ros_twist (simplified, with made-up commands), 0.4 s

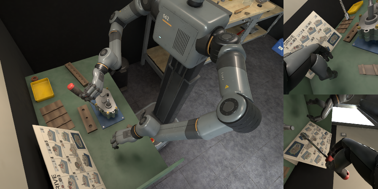R 566 -89 1109, 85 -13 -51, 26 95 19, 18, tips 17 29 123, 25 64 125, 6 63 124, -14 62 121. L 515 153 955, 0 0 -100, -87 50 0, 46, tips 17 -16 124, 26 -78 124, 6 -78 124, -15 -78 121. Base. Camera 698 393 1807, -42 -39 -82, -77 62 10

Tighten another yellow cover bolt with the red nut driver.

right_twist: {linear: {x: -0.091, y: 0.068, z: 0.014}, angular: {x: -0.48, y: -0.50, z: 0.17}}
right_gripper: {position: 0.004}
right_thumb: {thumb_x: 0.000, thumb_y: 0.000, thumb_z: 0.000}
right_index: {index_x: 0.000, index_y: 0.000, index_z: 0.000}
right_middle: {middle_x: 0.000, middle_y: 0.000, middle_z: 0.000}
right_ring: {ring_x: 0.000, ring_y: 0.000, ring_z: 0.000}
left_twist: {linear: {x: 0.000, y: 0.000, z: 0.000}, angular: {x: 0.00, y: 0.00, z: 0.00}}
left_gripper: {position: 0.046}
left_thumb: {thumb_x: 0.000, thumb_y: 0.000, thumb_z: 0.000}
left_index: {index_x: 0.000, index_y: 0.000, index_z: 0.000}
left_middle: {middle_x: 0.000, middle_y: 0.000, middle_z: 0.000}
left_ring: {ring_x: 0.000, ring_y: 0.000, ring_z: 0.000}
cmd_vel: {linear: {x: 0.000, y: 0.000}, angular: {z: 0.000}}
